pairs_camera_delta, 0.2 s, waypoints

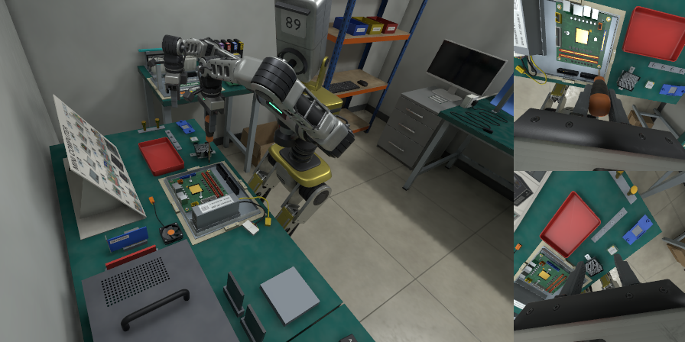R -315 -275 1123, -13 75 65, -4 -65 76, 52. L -164 -158 1004, -13 76 64, -50 -61 62, 28. Base. Camera 777, 13 -75 -64

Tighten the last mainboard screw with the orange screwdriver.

R: position x=+0 y=+0 z=+0 | L: position x=-3 y=+19 z=+14 rotation rx=+0.2 ry=+0.4 rz=+0.3 grip=-10 | base forward=+0 left=+0 turn_left=+0.0
